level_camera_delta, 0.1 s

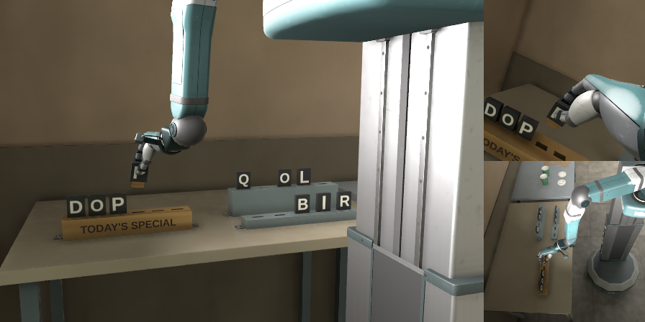R -258 186 1154, -49 81 32, -25 -48 84, 5, tips 15 36 124, 21 57 125, 5 56 125. Base. Camera 1153, 0 14 99, 100 0 0

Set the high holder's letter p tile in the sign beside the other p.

R498524500503499500495t501515495i499492497m500495498 B501500500
